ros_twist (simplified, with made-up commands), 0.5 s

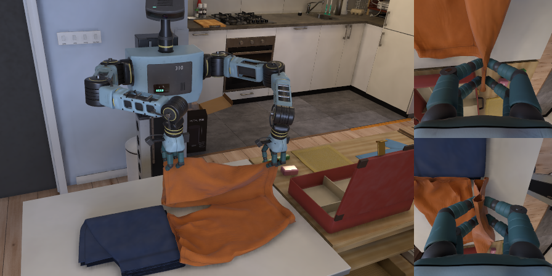R 538 -120 999, -14 0 -99, -99 1 14, 1, tips 19 -11 128, 19 6 127, -19 9 128, -19 -8 128. L 546 277 932, -13 0 -99, -99 1 13, 0, tips 18 11 128, 19 -5 127, -19 -7 128, -19 9 128. Base. Camera 1564 -428 1677, -81 34 -47, 37 93 4

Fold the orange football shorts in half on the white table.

right_twist: {linear: {x: -0.047, y: 0.009, z: -0.001}, angular: {x: 0.00, y: 0.01, z: 0.00}}
right_gripper: {position: 0.000}
right_thumb: {thumb_x: 0.000, thumb_y: 0.000, thumb_z: 0.000}
right_index: {index_x: 0.000, index_y: 0.000, index_z: 0.000}
right_middle: {middle_x: 0.000, middle_y: 0.000, middle_z: 0.000}
right_ring: {ring_x: 0.000, ring_y: 0.000, ring_z: 0.000}
left_twist: {linear: {x: -0.049, y: 0.009, z: 0.000}, angular: {x: 0.00, y: 0.01, z: 0.00}}
left_gripper: {position: 0.000}
left_thumb: {thumb_x: 0.000, thumb_y: 0.000, thumb_z: 0.000}
left_index: {index_x: 0.000, index_y: 0.000, index_z: 0.000}
left_middle: {middle_x: 0.000, middle_y: 0.000, middle_z: 0.000}
left_ring: {ring_x: 0.000, ring_y: 0.000, ring_z: 0.000}
cmd_vel: {linear: {x: 0.047, y: -0.009}, angular: {z: 0.000}}
